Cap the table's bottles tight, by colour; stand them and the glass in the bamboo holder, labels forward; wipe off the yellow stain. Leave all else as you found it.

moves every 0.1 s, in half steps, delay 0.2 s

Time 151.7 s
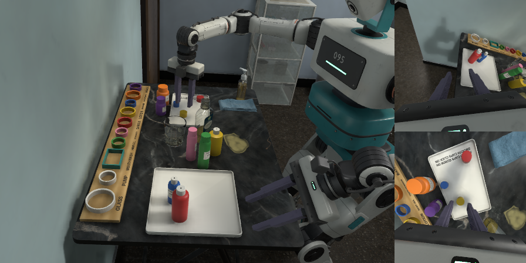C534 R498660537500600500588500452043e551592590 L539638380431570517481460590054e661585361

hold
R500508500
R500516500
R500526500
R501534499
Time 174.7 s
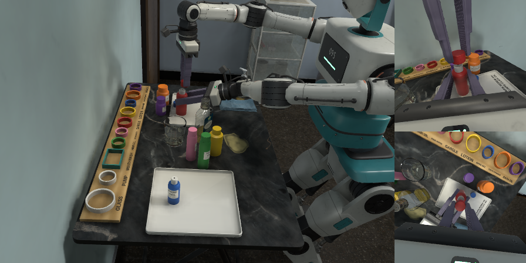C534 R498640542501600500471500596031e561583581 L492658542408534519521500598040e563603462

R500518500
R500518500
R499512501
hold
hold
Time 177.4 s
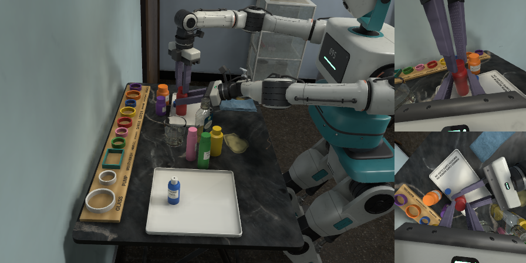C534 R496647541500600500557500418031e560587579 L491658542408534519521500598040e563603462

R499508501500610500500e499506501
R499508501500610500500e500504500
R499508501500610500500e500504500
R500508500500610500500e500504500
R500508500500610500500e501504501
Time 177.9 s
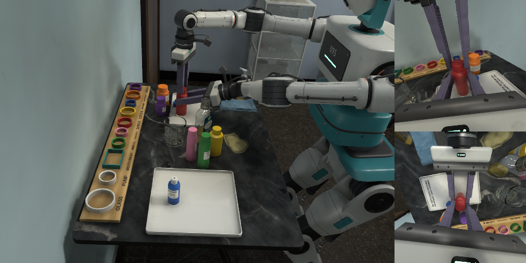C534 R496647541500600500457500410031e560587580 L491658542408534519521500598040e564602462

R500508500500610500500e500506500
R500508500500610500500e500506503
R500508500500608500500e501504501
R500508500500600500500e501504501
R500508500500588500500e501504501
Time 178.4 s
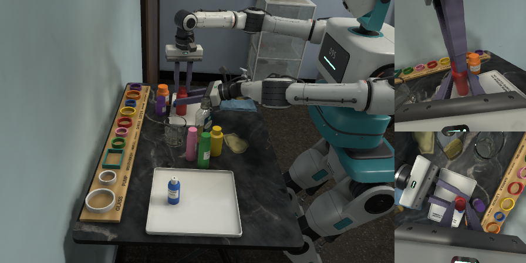C534 R496647541500600500402500481031e560587580 L491658542408534519521500598040e563603462

R500508500500570500500e500504503
R500508500500550500500e501504501
R500508500500530500500
R500508500500516500500
R500508500500508500500
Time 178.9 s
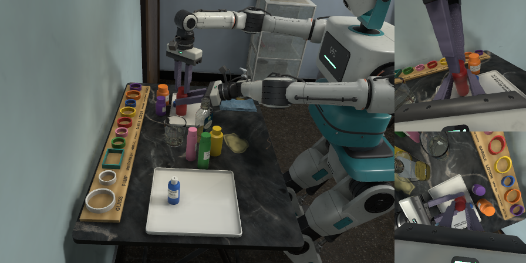C534 R496648541500600500420500561031e560587580 L492658542408534519521500598040e563603462

hold
hold
R500504500
R500500500500500500510
R500500500500500500508
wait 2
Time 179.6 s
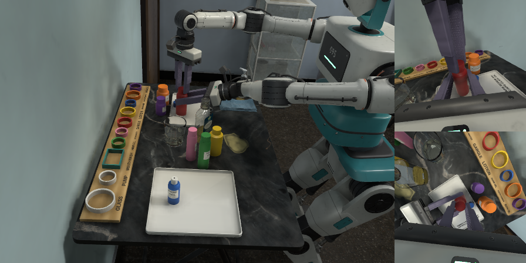C534 R496648541500600500425500567031e560588580 L492658542408534519521500598040e563603462

hold
hold
R497500500500496500500
R497500500500476500500
R500500500500452500500
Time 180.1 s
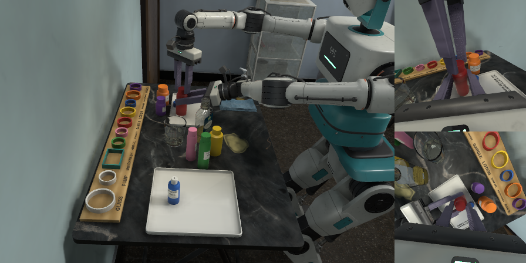C534 R496648541500600500425500567039e560588580 L492658542408534519521500598040e563603462

R500502500500424500500
R500502500500404500500
R500502500501394499500e499494499 Le499500501
R500500500501392499500
R500498500500392500500
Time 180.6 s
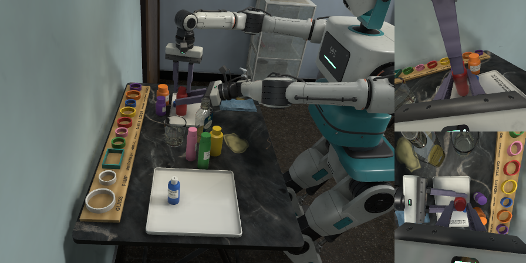C534 R496648541500600500400500507039e560588580 L492658542408534519521500598040e563603462

R499500501500392500500
R499502501500392500500e500496500
R499502499501390499500
R500500500501390499500
R500500500500392500500
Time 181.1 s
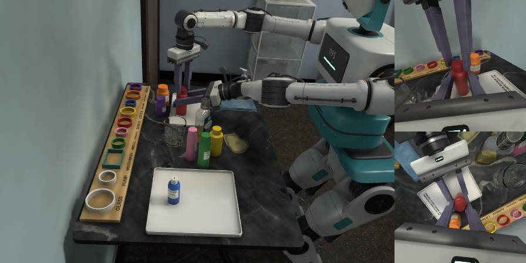C534 R496648541500600500443500418039e560587580 L492658542408534519521500598040e563603462

R499502501500392500500e500498503
R499500501500392500500 Le503506500
R500502500500392500500
R500504500501392499500e500496500 Le499506496
R500500500501392499500
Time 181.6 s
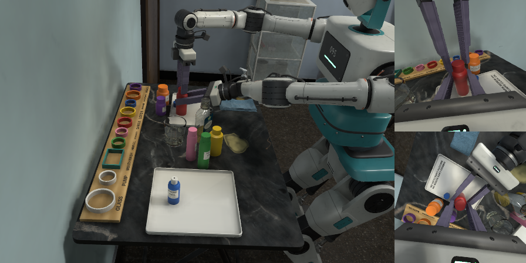C534 R496648541500600500542500409039e560587580 L492658542408534519521500598040e564603462

R500498500500394500500
R500500500500406500500
R499500501500422500500
R499500499500438500500
R500502500500454500500e500494500
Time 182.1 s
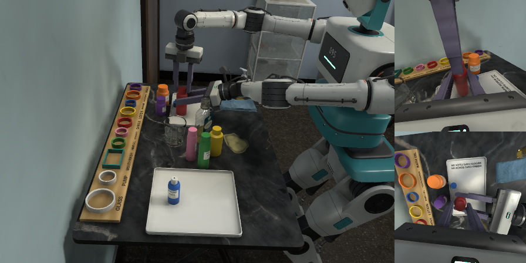C534 R496648541500600500599500483039e560587580 L492658542408534519521500598040e563603461

R500502500500474500500
R499498501500490500480
hold
hold
R500502500
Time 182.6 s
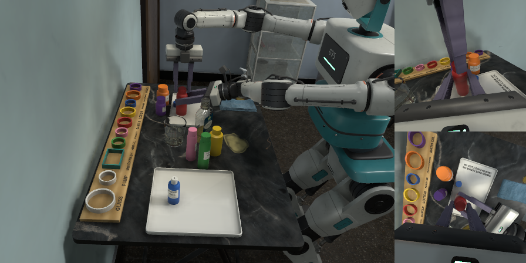C534 R496647541500600500599500513039e560586580 L492658542408534519521500598040e563604461

R500502500500504500500
R500502500500524500500
R500502500500548500500
R500502500500576500500
R500502500500598500500
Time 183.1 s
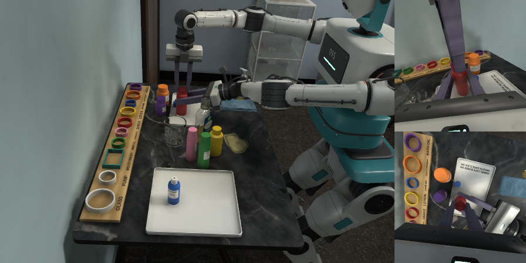C534 R496647541500600500600500500031e560586580 L492658542408534519521500598040e563604461

R500502500500606500500e500496500
R500502500500608500500
R500502500500610500500
R500502500500610500500
R500502500500608500500
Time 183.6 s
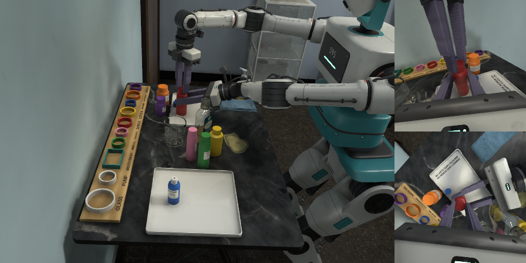C534 R496647541500600500566500425031e560586580 L492658542408534519521500598040e563604461

R500502500500608500500e500500500
R500502500500608500500
R500502500500608500500e500498500 Le500500500
R499502499500608500500
R499502499500608500500
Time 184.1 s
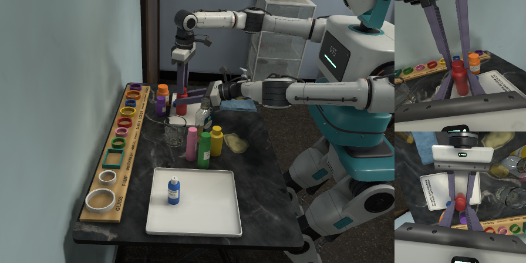C534 R496648541500600500469500405031e560587580 L492658542408534520521500598040e564603462

R499502499500608500500e500500503 Le499500501
R500502500499608501500
R499502499499598501500
R499502499500582500500
R499502499500560500500
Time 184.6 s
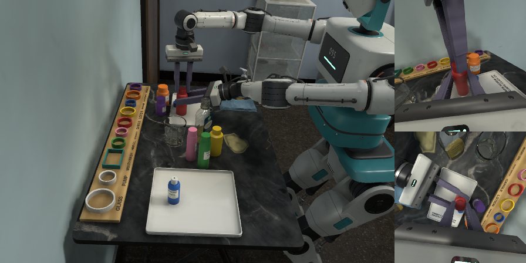C534 R496648541500600500402500478031e560587580 L492658542408534519521500598040e563603461

R499502499500540500500e501498501
R499502499500530500500
R499502499500526500500
R499502499500526500500
R499502499500526500500
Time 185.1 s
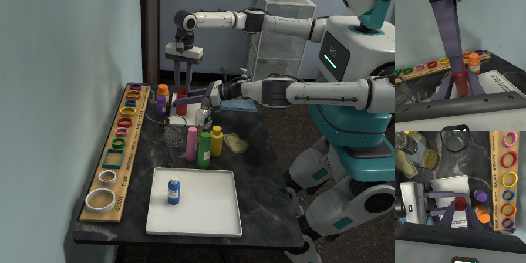C534 R496648541500600500406500533031e560588579 L492658542408534520521500598040e563603461

R499502499500524500500
R499502499499520501500
R499502501499514501500
hold
hold
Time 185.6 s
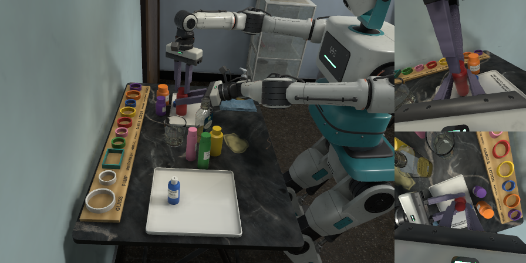C534 R496648541500600500414500550031e560588579 L492658542408534520522500598040e563603461

R500502500 L500500500500500500500
hold
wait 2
L500500500500500500500
hold
hold
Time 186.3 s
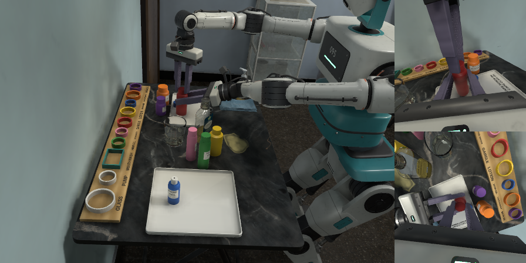C534 R496648541500600500415500552031e560588580 L492658542408534521523501597040e563602461

hold
L500500500500500500514
hold
hold
hold
hold
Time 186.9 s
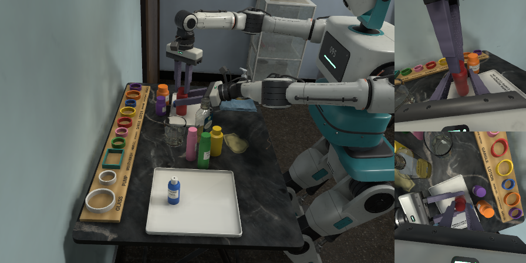C534 R496648541500600500415500553031e560588580 L492658542409534522524500597054e563602460

L503500497500498500500
L510500496500494500500
L521496496
L535486493
L550472490
L562458492
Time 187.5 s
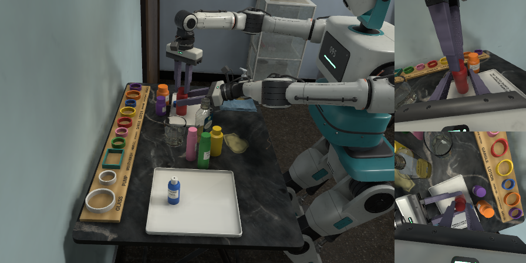C534 R496648541500600500415500553031e560588580 L494657542408534520521500598054e563602461

L568452494
L561448496499498499500
R500500500500484500500 L547456499
R500494500500462500500 L531470500
R499492501500436500500 L516484501
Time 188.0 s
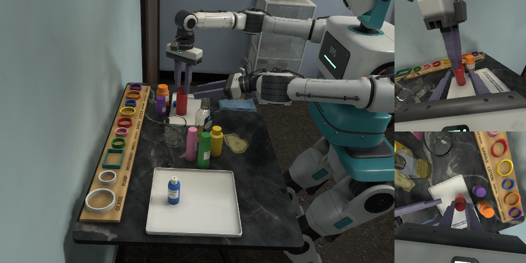C534 R496648541500600500415500553031e560588580 L509647540408534520521500598054e561596457

R499494499500410500500 L506494500
R499496499500396500500
R500498500500392500500e499492499 Le500500500
R500498500500392500500
R500498500500392500500
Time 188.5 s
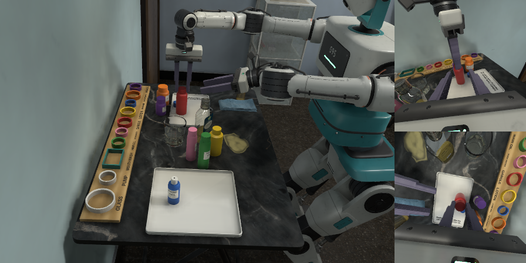C534 R496647541500600500401500487031e560588579 L515642540408535519520501598054e561594458

R500500500500392500500
R500500500501392501500e501496501
R500500500501392501500
R500498500501392499500
R500500500501390499500
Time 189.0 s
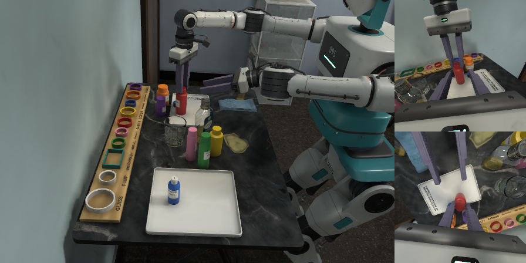C534 R496647541500600500460500408031e560587580 L515642540408535519520501598054e561594458

R500500500500390500500e500494500
R501498501500392500500
R500498500500392500500
R500500500500392500500
R500498500500392500500
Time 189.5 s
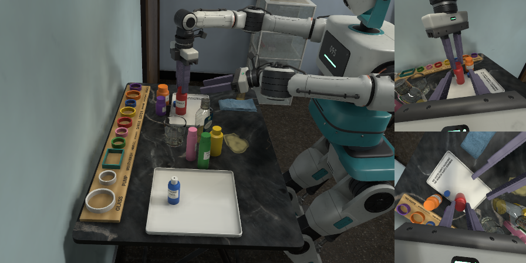C534 R496647541500600500559500420031e560586579 L515642540408535519520501598054e561594458

R500498500500392500500e501492501 Le500502500
R500500500500392500500
R499498501500400500500
R500498500500414500500
R501498499500432500500
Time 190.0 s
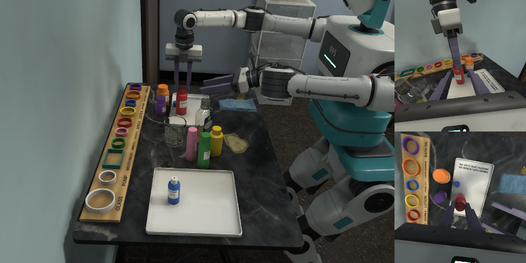C534 R496647541500600500599500510031e560586579 L515642540408535519520501598054e561594458

R500500500500448500500
R499502501500466500500
R500506500500484500500
hold
R500502500
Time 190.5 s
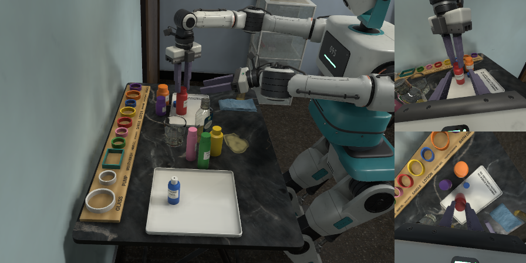C534 R496647541501600500577499564031e560587579 L515642540408535519520501598054e561594458

hold
hold
R500500500500500500511 L500488500
L499474499
L497458492500498500500
L499446479500496500490
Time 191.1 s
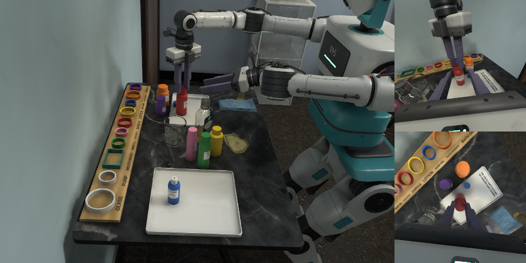C534 R496648541501600500575499566031e560587579 L515641540408535519520501598054e561594458

Re499500501 L494448449500496500500e490462456
L490462419500496500500e489464429
L486474395501494501500
L483484381500494500500
R500492500 L483486376500494500500
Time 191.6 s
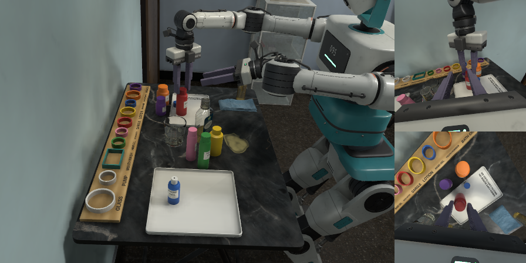C534 R496648541500600500575499566042e560587579 L514628529408535516518501598044e559585447

R499484504500502500500 L485486374500494500500
R493480518500512500500 L485488374500494500500
R486488537500524500497 L485492377500494500500
R480512554500538500500 L485504377500494500500
R477536562500548500500e504508513 L486518378500494500500e558500397
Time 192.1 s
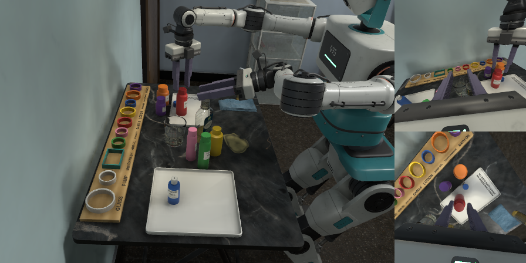C534 R495645544500600500579500561042e560586579 L510624491407534512512500599044e563580415

R483554545500550500500 L486532381499494501500
R489558525501544501500 L485540383497494500500
R496548510501530501500 L485546383499494499500
R500532503501518501500 L486548381500494500500
R500514500500508500500 L487546383500494500500e579520438
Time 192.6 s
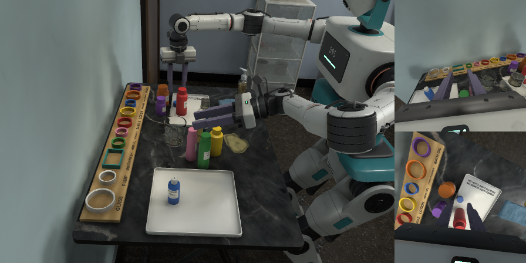C534 R490656555501600500597499523042e561590581 L506631458406534507508501600044e580582386

R500504500 L487546385500494500500e575512448
L487552397500494500500
L490560414500494500500
L493562445500496500500e521532490
L496562470500496500500e503536500
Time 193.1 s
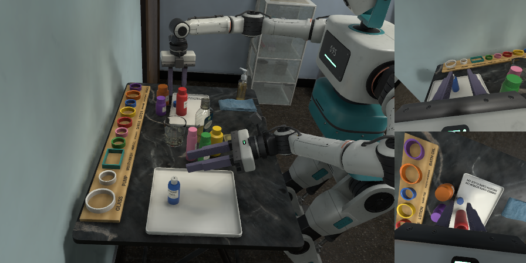C534 R491659555500600500598500518039e561591581 L502645427406534502502501600044e601587370

L499548487e492524506
L500530497500498500500
L501516501
hold
hold
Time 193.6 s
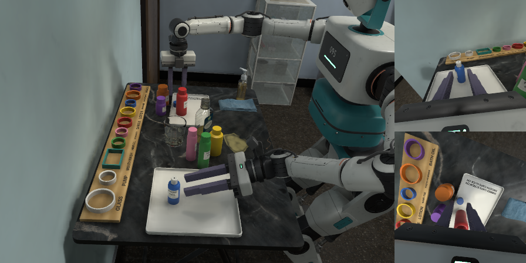C534 R491659555500600500598500518039e561592582 L502658421406534500500500600044e602594370

hold
R500506500
R500516500
R500528500
R500534500
R499536499
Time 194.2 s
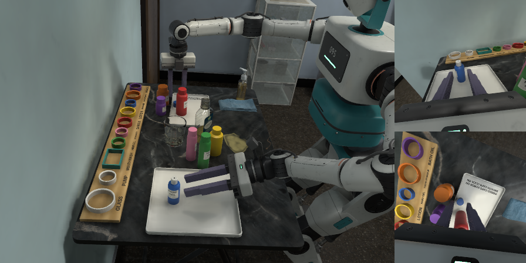C534 R491662555500600500598500518039e561592581 L502658421406534500500500600044e602594370

R499534499
R500524500
R500514500501500501475
R500506500
hold
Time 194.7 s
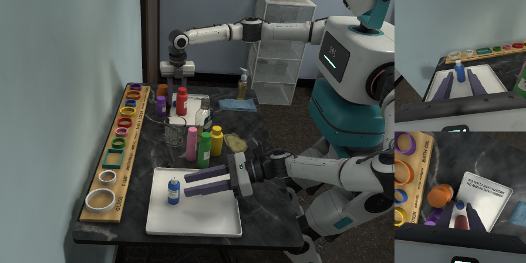C534 R490670555501600500598500518039e561597580 L502658421406534500500500600044e602594370

hold
hold
hold
R500498500
R500492500
R500482500499502501500
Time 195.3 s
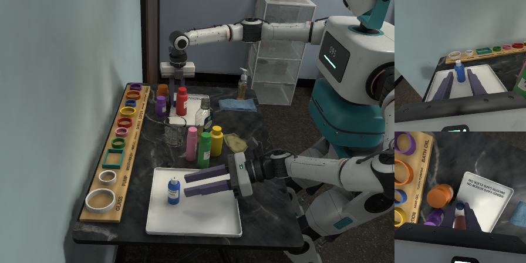C534 R490671555500600501598500518025e561597581 L502658421406534500500500600044e602594370

R503466500499512501500
R507456504499524499500
R514452506500544497500
R518452507500566500500e504474527
R521454510500580500500e510472533
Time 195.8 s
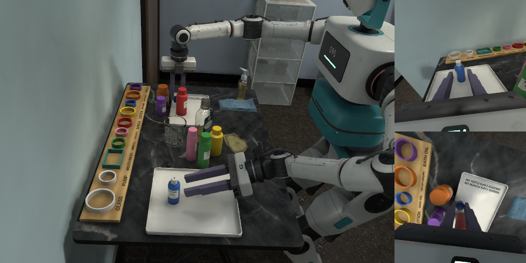C534 R491664556500600500600500509025e561594583 L502658421406534500500500600044e602594370

R525456509499586499500
R525458509499588499500
R524458510499588499500
R523460509499582499500
R521464507499574499500
